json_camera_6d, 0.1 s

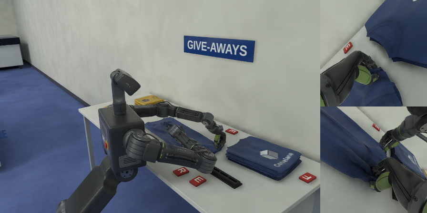R 182 288 1580, 9 92 37, 85 -26 45, 20, tips 15 30 124, 21 63 125, 4 65 125, -13 64 122, -27 66 109. L 373 254 1663, -4 96 28, -86 11 -50, 15, tips 16 -33 123, 21 -62 125, 4 -64 125, -13 -65 121, -28 -67 109. Base. Camera 828, -3 -94 -34
{"right": {"position": [0.182, 0.288, 1.580], "rotation": [-0.513, -0.281, 0.811, 0.854, -0.263, 0.449], "gripper": 0.020, "thumb": [0.015, 0.030, 0.124], "index": [0.021, 0.063, 0.125], "middle": [0.004, 0.065, 0.125], "ring": [-0.013, 0.064, 0.122], "little": [-0.027, 0.066, 0.109]}, "left": {"position": [0.373, 0.254, 1.663], "rotation": [0.509, 0.259, -0.821, -0.860, 0.113, -0.498], "gripper": 0.015, "thumb": [0.016, -0.033, 0.123], "index": [0.021, -0.062, 0.125], "middle": [0.004, -0.064, 0.125], "ring": [-0.013, -0.065, 0.121], "little": [-0.028, -0.067, 0.109]}, "base": [0.000, 0.000, 0.000]}

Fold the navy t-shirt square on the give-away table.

{"right": {"position": [0.184, 0.290, 1.581], "rotation": [-0.513, -0.278, 0.812, 0.854, -0.257, 0.452], "gripper": 0.011, "thumb": [0.015, 0.040, 0.122], "index": [0.021, 0.061, 0.124], "middle": [0.004, 0.063, 0.125], "ring": [-0.013, 0.060, 0.122], "little": [-0.027, 0.062, 0.109]}, "left": {"position": [0.372, 0.256, 1.663], "rotation": [0.509, 0.259, -0.821, -0.860, 0.112, -0.498], "gripper": 0.010, "thumb": [0.016, -0.040, 0.122], "index": [0.021, -0.061, 0.124], "middle": [0.004, -0.063, 0.125], "ring": [-0.013, -0.061, 0.121], "little": [-0.028, -0.062, 0.109]}, "base": [0.000, 0.000, 0.000]}
